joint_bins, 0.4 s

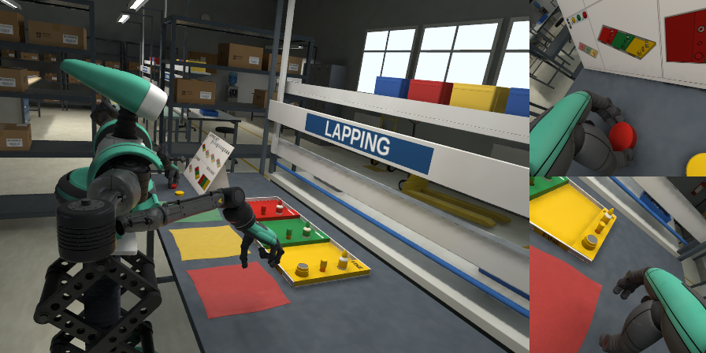R joints 92 112 -85 141 71 -59 37, 366 -357 996, 0 1 -100, 100 -4 0, 60, tips 15 9 124, 23 85 125, 7 84 125, -10 40 66, -22 39 60. L joints 52 113 -83 96 61 -32 71, 298 700 867, 1 -1 -100, -54 -84 0, 38, tips 15 -20 124, 24 -72 125, 6 -73 125, -10 -40 63, -21 -39 57. Torso joints 262. Base. Camera 0 -1164 1491, 39 88 -27, 92 -37 11

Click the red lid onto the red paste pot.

128 128 128 128 128 128 128 160 128 128 128 128 128 128 128 128 128 128 128 128 128 128 128 128 133 132 133 134 126 122 59 128 127 128 128 130 127 128 129 128 128 128 125 128 128 126 128 128 128 128
